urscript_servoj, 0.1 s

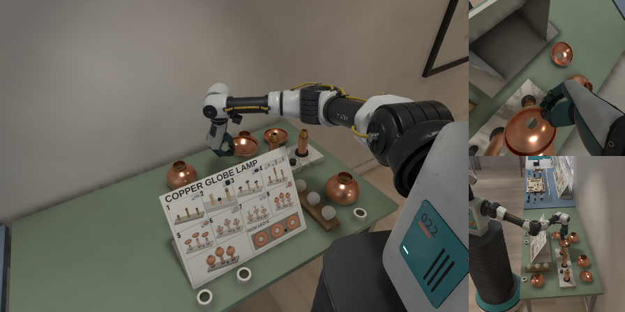R joints 0 69 71 72 -82 -48, 271 -672 183, -49 -29 -82, 71 41 -57, 0, tips 15 41 124, 24 53 125, 6 54 125, -10 43 56, -22 42 51. Torso joints 457. Base. Camera 311 174 857, -5 -77 -64, -99 10 -5
servoj([0.0054, 1.2072, 1.2420, 1.2496, -1.4280, -0.8364])
rq_move(255)
set_thumb([0.015, 0.041, 0.124])
set_index([0.024, 0.053, 0.125])
set_middle([0.006, 0.054, 0.125])
set_ring([-0.010, 0.043, 0.056])
set_little([-0.022, 0.042, 0.051])
set_torso([0.457])
set_base([0.000, 0.000, 0.0000])

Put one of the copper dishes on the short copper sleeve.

servoj([0.1032, 1.1165, 1.1972, 1.1350, -1.4736, -0.7831])
set_thumb([0.018, 0.051, 0.121])
set_index([0.022, 0.047, 0.122])
set_middle([0.006, 0.050, 0.122])
set_ring([-0.010, 0.042, 0.056])
set_little([-0.022, 0.042, 0.050])
set_base([0.000, 0.000, -0.0007])
